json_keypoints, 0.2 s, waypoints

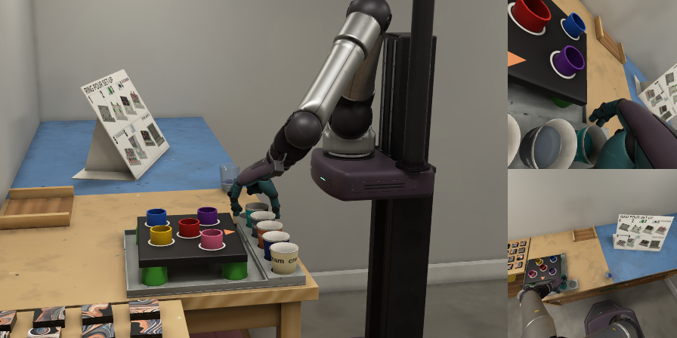R 377 307 894, -13 -24 -96, 86 -51 1, 76, tips 15 1 125, 24 92 126, 6 91 126, -10 40 60, -22 41 55. Base. Camera 686 1822 1399, -19 -95 -25, -98 19 1
{"arm": {"points": [392.5, 335.9, 1009.8, 335.3, 331.6, 893.9, 418.3, 283.0, 894.6], "thumb": [14.7, 0.6, 125.0], "index": [23.6, 92.1, 126.0], "middle": [6.2, 91.4, 125.8], "ring": [-10.2, 40.2, 60.0], "little": [-21.9, 40.6, 54.9]}, "base": [0.0, 0.0, 0.000]}

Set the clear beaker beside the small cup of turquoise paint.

{"arm": {"points": [385.8, 320.1, 1040.0, 323.1, 321.7, 923.7, 417.3, 263.1, 925.0], "thumb": [14.8, -6.2, 124.5], "index": [23.5, 98.4, 125.5], "middle": [6.2, 100.0, 125.4], "ring": [-10.3, 40.4, 63.8], "little": [-21.0, 39.2, 58.7]}, "base": [-0.1, -0.2, 0.000]}
